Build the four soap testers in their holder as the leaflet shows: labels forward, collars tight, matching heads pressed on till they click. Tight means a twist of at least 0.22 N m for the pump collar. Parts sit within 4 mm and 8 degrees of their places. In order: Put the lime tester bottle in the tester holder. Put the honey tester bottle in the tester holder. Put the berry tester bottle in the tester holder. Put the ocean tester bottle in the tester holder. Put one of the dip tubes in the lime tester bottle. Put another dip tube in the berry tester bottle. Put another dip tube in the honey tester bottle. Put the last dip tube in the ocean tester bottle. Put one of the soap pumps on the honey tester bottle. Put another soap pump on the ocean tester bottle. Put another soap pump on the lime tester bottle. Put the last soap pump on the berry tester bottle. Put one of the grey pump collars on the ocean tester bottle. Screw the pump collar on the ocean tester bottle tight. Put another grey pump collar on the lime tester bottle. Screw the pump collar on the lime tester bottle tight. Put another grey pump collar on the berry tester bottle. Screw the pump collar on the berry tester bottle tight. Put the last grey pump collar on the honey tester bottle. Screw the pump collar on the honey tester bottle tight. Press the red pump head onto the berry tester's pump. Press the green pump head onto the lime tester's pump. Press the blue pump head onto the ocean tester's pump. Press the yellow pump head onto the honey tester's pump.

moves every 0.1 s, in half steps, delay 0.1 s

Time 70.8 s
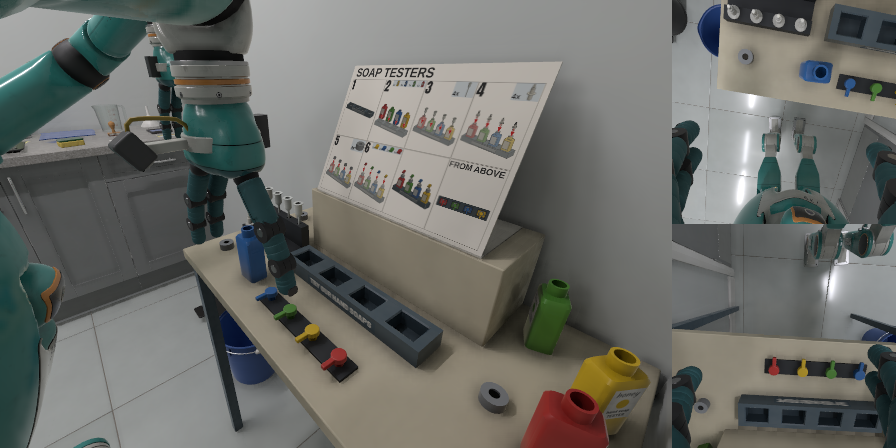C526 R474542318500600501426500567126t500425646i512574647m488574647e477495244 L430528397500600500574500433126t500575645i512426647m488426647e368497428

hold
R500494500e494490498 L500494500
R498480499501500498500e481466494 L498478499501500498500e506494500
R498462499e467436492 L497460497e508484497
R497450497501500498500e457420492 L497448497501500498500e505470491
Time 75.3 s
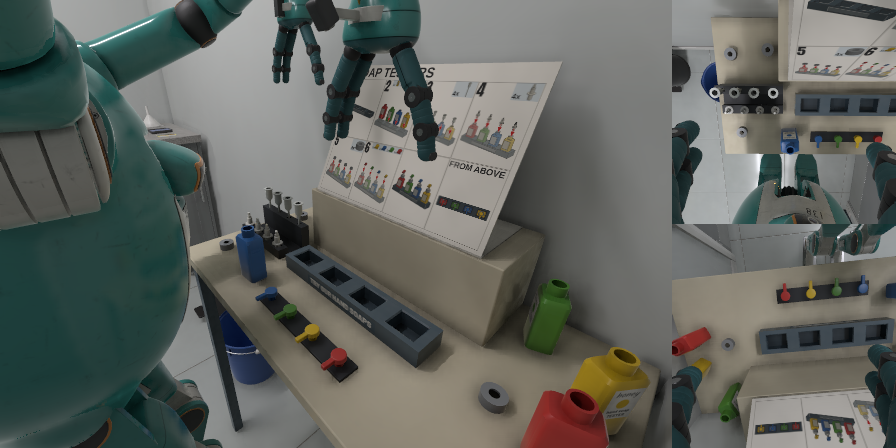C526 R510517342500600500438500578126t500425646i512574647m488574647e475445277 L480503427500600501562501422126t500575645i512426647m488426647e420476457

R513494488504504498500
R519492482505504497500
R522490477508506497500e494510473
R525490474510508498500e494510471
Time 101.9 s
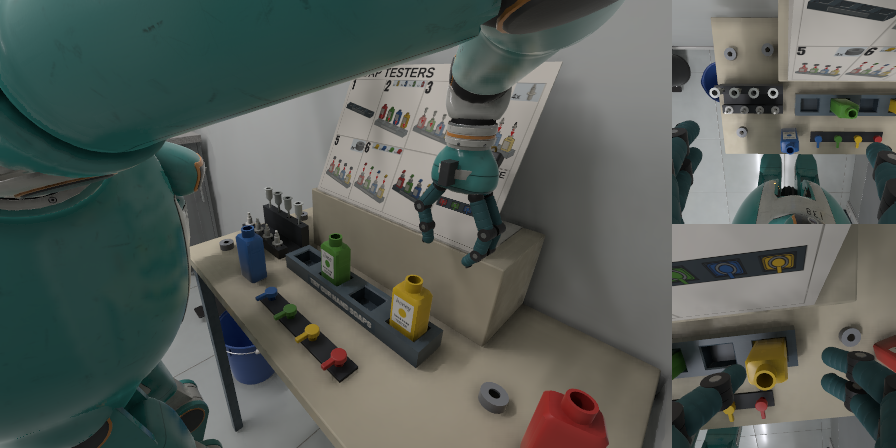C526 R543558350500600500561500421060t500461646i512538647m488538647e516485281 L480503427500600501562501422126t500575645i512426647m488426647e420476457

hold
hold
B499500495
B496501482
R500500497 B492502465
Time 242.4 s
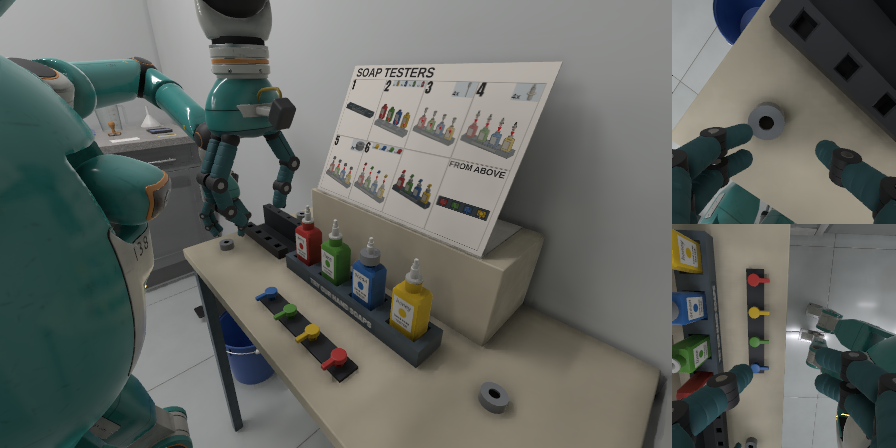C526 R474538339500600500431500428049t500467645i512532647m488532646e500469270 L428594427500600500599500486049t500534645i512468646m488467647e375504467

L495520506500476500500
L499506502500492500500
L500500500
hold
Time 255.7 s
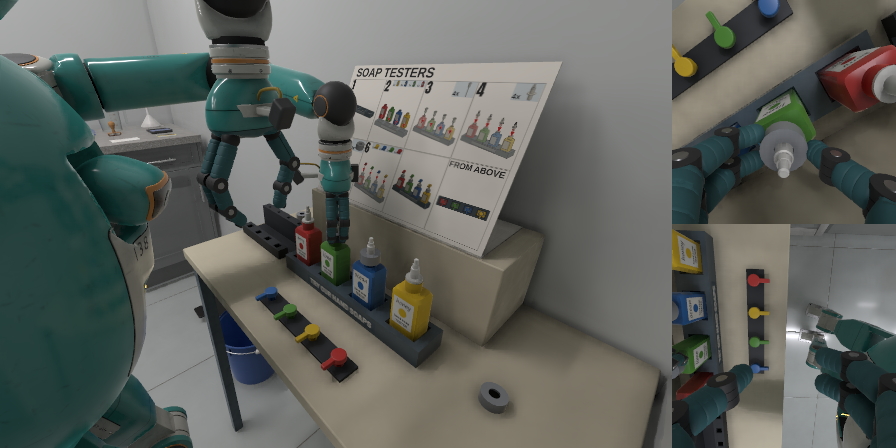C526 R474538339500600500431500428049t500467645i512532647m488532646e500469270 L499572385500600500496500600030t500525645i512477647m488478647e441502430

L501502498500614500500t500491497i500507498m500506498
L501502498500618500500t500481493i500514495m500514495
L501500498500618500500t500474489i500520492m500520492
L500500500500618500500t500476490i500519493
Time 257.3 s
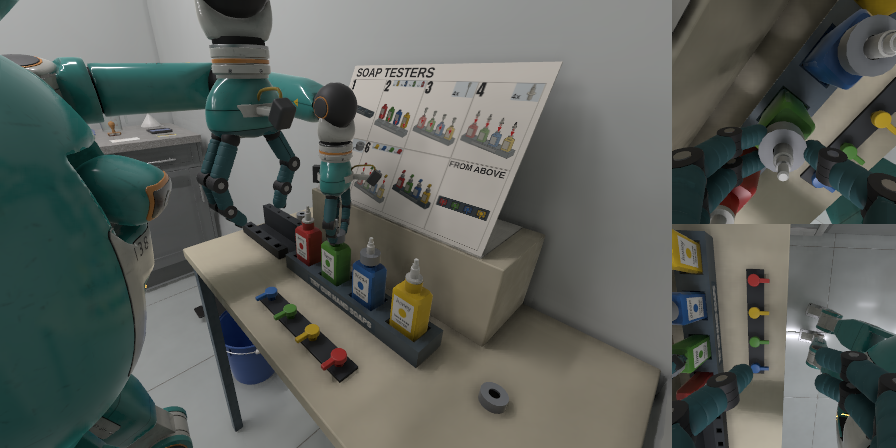C526 R474538339500600500431500428049t500467645i512532647m488532646e500469270 L499572384500600500466500406026t500522645i512479646m488479646e441507430

L499500502500618500500
L499500502500608500500
L500500500500568500500
L500500500500524500500
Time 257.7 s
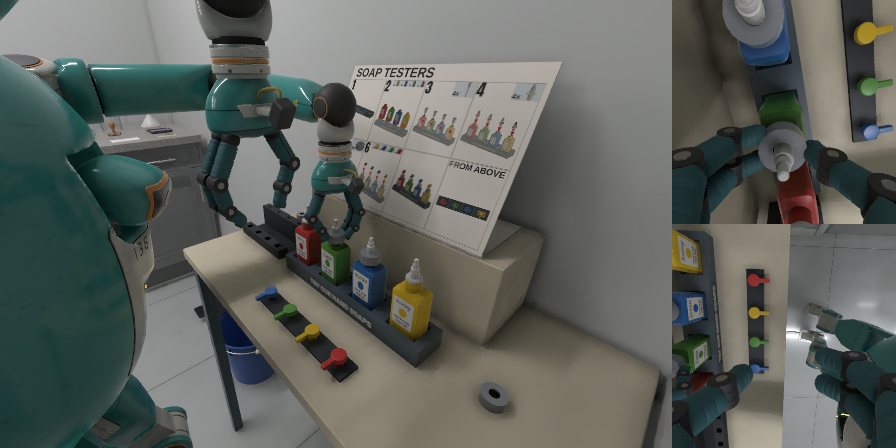C526 R474538339500600500431500428049t500467645i512532647m488532646e500469270 L499572384500600500408500460026t500522645i512479646m488479646e441508431

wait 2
Lt500488496i500510497m500510497
L500500500500502500500t500501500i500501500m500501500
Lt500501500i500499500m500499500
L500500500500502500500t500502500i500497500m500497500
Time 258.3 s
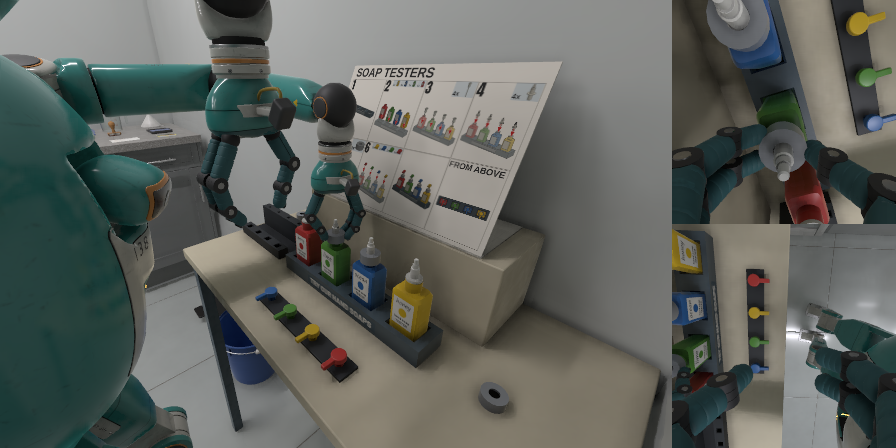C526 R474538339500600500431500428049t500467645i512532647m488532646e500469270 L499572384500600500406500465028t500523645i512479646m488479646e441508431

Lt500502500i500496500m500496500
L500500500500494500500t500508500i500491500m500491500
L500500500500452500500t500509500i500491500m500490500
L501500498500406500500t500506500m500493500
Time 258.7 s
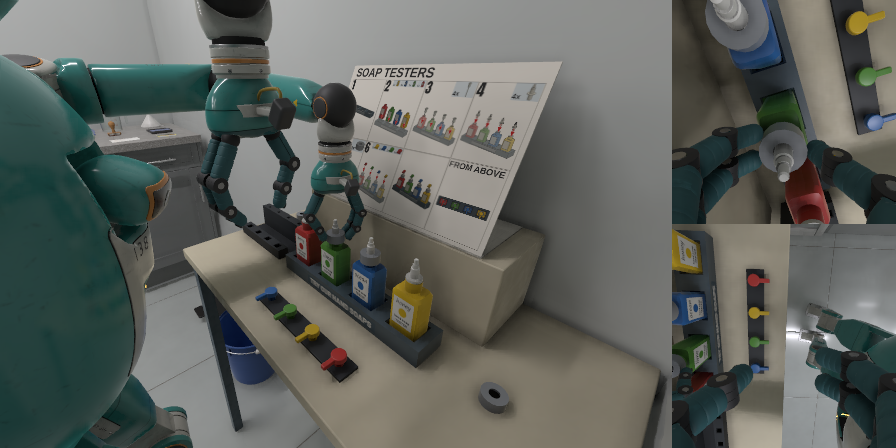C526 R474538339500600500431500428049t500467645i512532647m488532646e500469270 L499572384500600500407500464036t500527645i512474647m488474647e441508431

L501500498499386502500e501490498
L500500500499384502500
L500500500500382500500
L500500500500382500500
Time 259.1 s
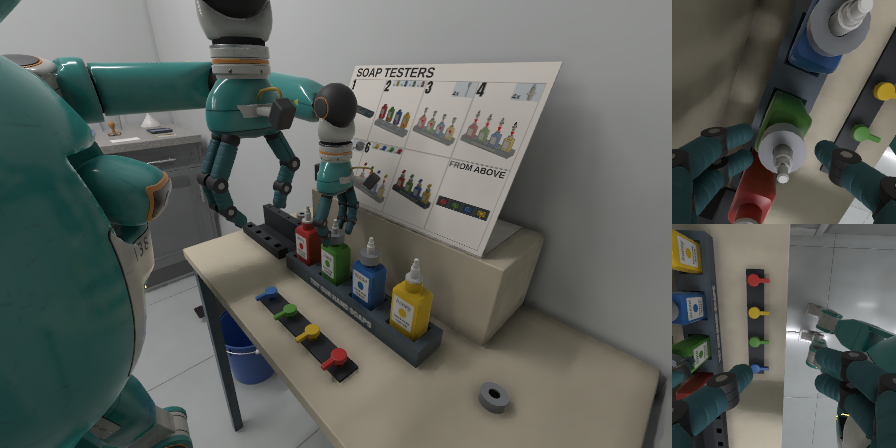C526 R474538339500600500431500428049t500467645i512532647m488532646e500469270 L499572384500600500459500409049t500533645i512468647m488467647e441506430

L500500500500382500500t500501500
L502500501502382501500
L503500500502384501500
L501500498500384500500
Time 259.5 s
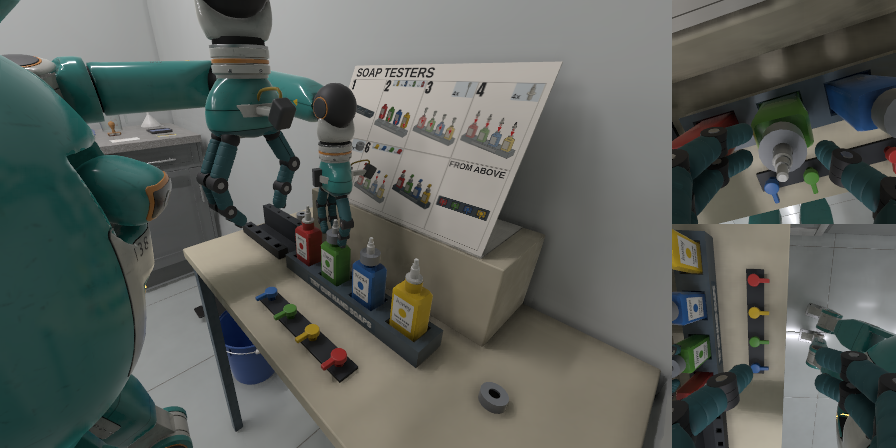C526 R474538339500600500431500428049t500467645i512532647m488532646e500469270 L499572384500600500546500411049t500534645i512467647m488467647e441506430

L500500500500382500500
L500498503500382500500
L502498501500382500500
L500500500499382502500
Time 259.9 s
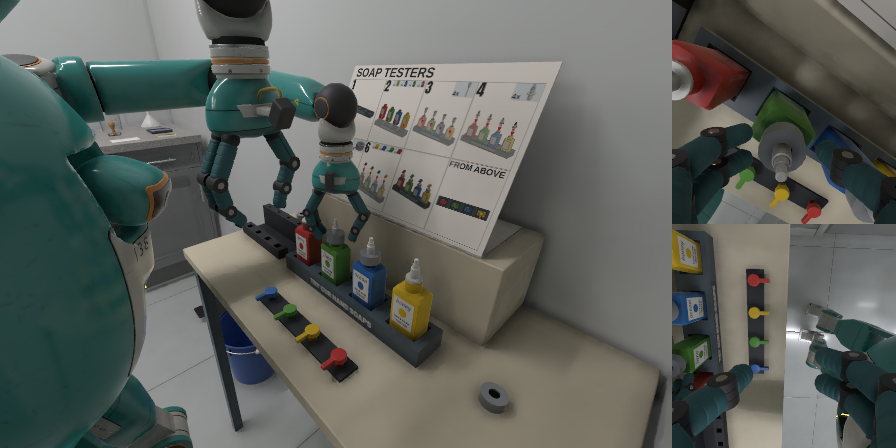C526 R474538339500600500431500428049t500467645i512532647m488532646e500469270 L499572384500600500595500469049t500534645i512467647m488467647e441505430

L499502502499382502500
L499500502500382500500
L499500502500382500500
L499500502500382500500
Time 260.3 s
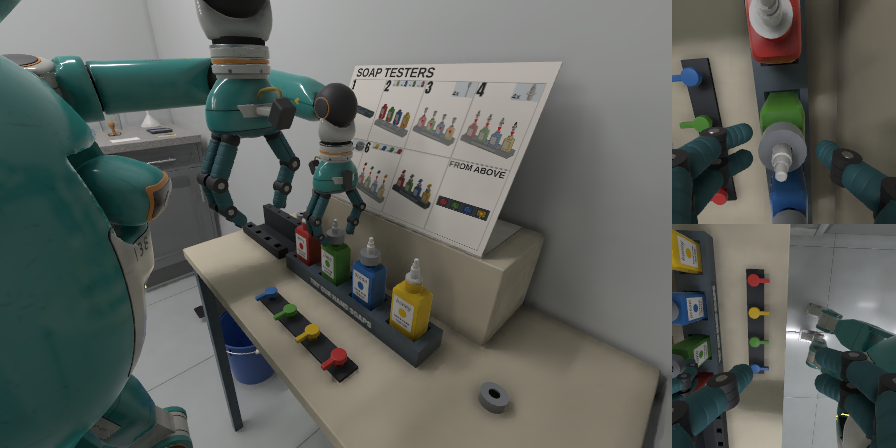C526 R474538339500600500431500428049t500467645i512532647m488532646e500469270 L499572385500600500577500564049t500534645i512467647m488467647e441504430

L500500500500382503500
L500500500499392502500
L498500499500432500500
hold
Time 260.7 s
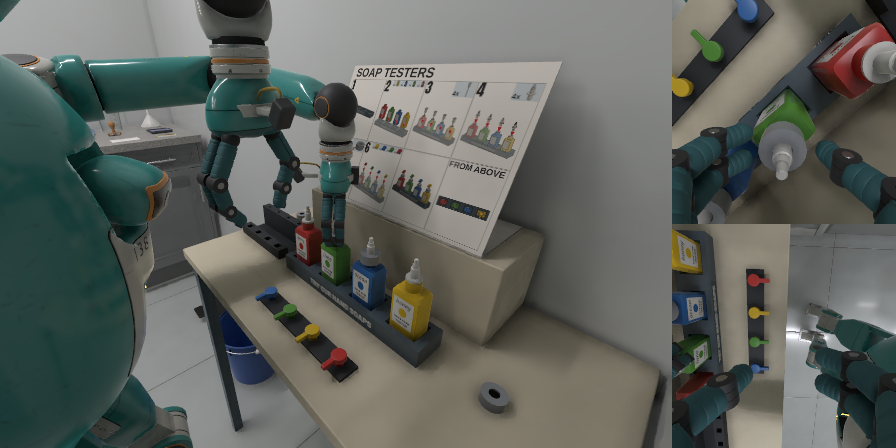C526 R474538339500600500431500428049t500467645i512532647m488532646e500469270 L499572385500600500501500600049t500534645i512467647m488467647e441503430

hold
hold
Lt500496500i500505500m500505500
hold
Lt500496500i500505500m500505500
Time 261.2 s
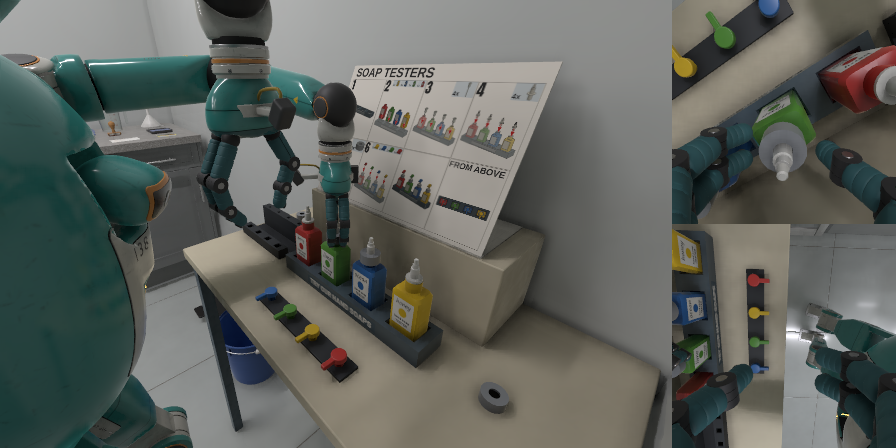C526 R474538339500600500431500428049t500467645i512532647m488532646e500469270 L499572385500600500490500600049t500533645i512468647m488468647e441503430

Lt500496500i500505500m500505500
Lt500496500i500505500m500505500
Lt500496500i500505500m500505500
Lt500496500i500505500m500505500
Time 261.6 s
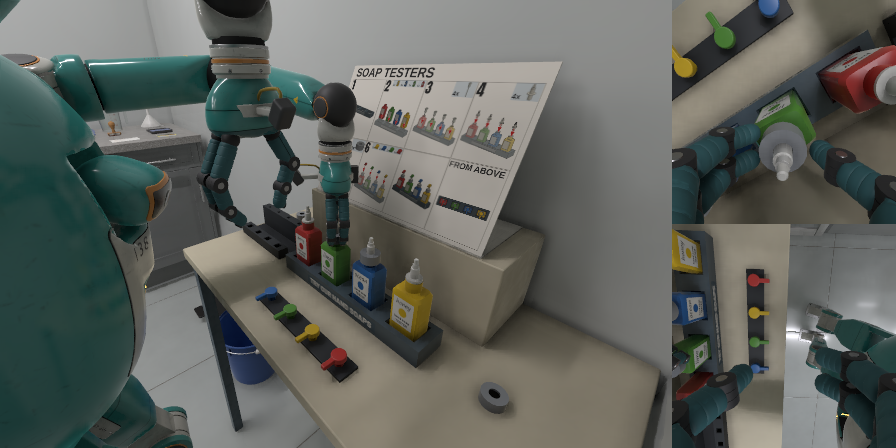C526 R474538339500600500431500428049t500467645i512532647m488532646e500469270 L499572385500600500490500600039t500529645i512473647m488473647e441503430

Lt500496500i500505500m500505500
Lt500496500i500505500m500505500
Lt500499500i500501500m500501500
Lt500490497i500507497m500508497
Lt500481493i500514495m500515495
Lt500474489i500519492m500520492
Li500518493m500519493
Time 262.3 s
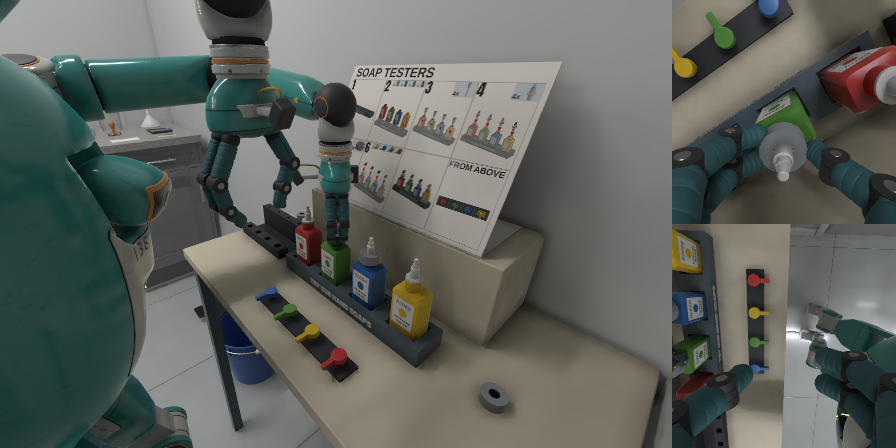C526 R474538339500600500431500428049t500467645i512532647m488532646e500469270 L499572385500600500491500600027t500524645i512480646m488479646e441503430

L500500500500526500500i500519493m500520493
L502500501500572500500
L503500500500602500500
L501500498500612500500
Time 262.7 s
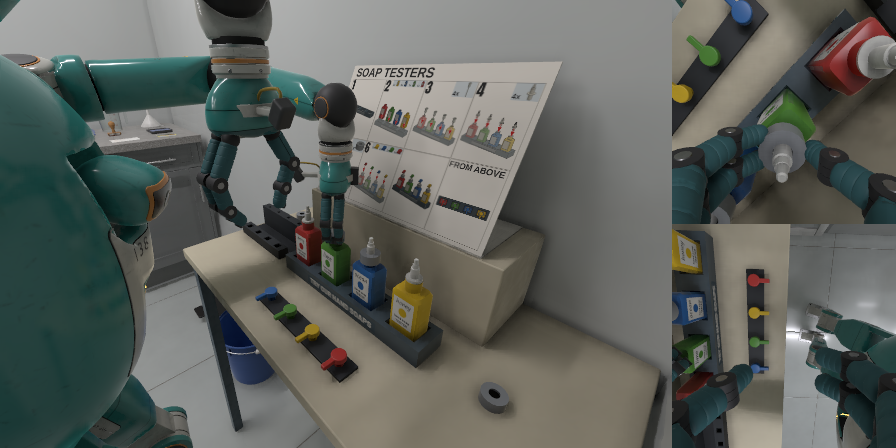C526 R474538339500600500431500428049t500467645i512532647m488532646e500469270 L499572385500600500526500597027t500523645i512480646m488479646e441504430

L500500500501614498500
L500500500501614498500
L500500500500616500500
L501500498500616500500
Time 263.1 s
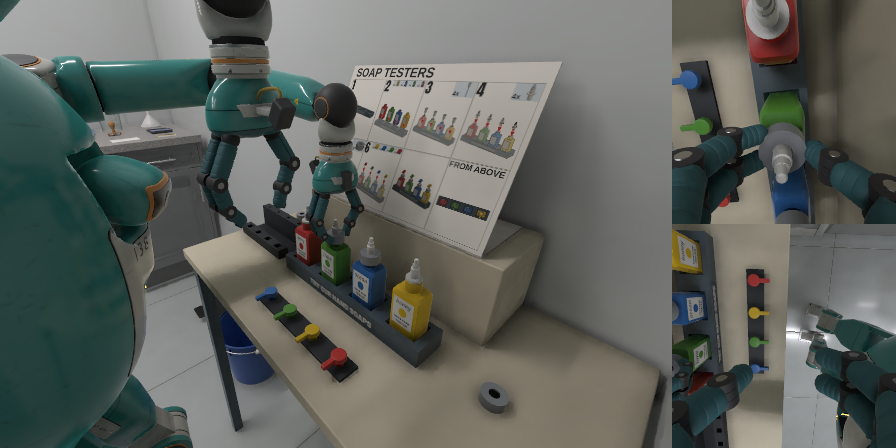C526 R474538339500600500431500428049t500467645i512532647m488532646e500469270 L499572385500600500585500553027t500523645i512480646m488480646e441505430

L501500498498614499500
L501500498498614499500
L500500500501614498500
L498502499501614498500
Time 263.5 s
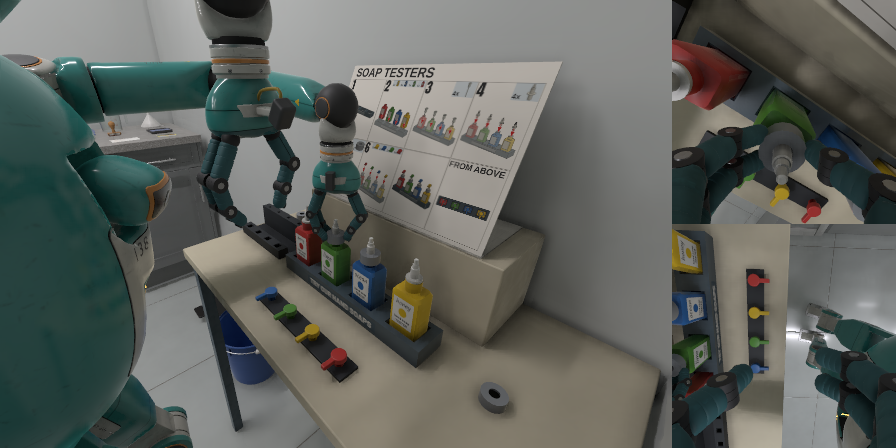C526 R474538339500600500431500428049t500467645i512532647m488532646e500469270 L499572384499600500591500459027t500523645i512480646m488480646e441506430

L498502499498616499500
L498500499498616499500e499496502
L500500500500614500500
L500500500500614500500
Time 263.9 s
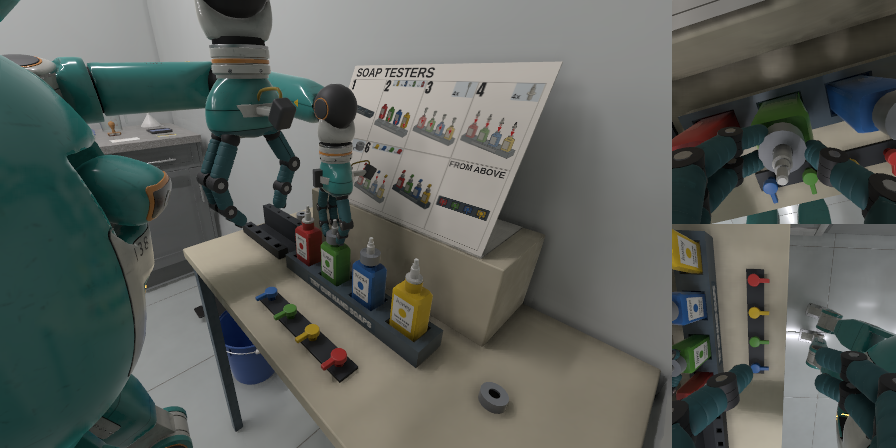C526 R474538339500600500431500428049t500467645i512532647m488532646e500469270 L499572384500600500527500404027t500523645i512480646m488480646e441506430

L498500499498614499500
L498500499498614499500
L500500500498598499500
L500500500500566500500
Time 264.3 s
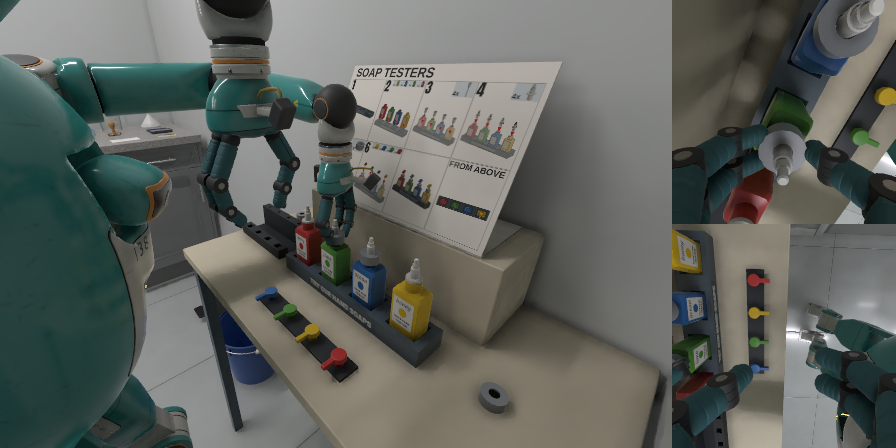C526 R474538339500600500431500428049t500467645i512532647m488532646e500469270 L499573384500600500446500416027t500523645i512480646m488480646e441507430

L499500502500544500500
L500500500500538500500
L500500500500536500500
L498500499500536500500
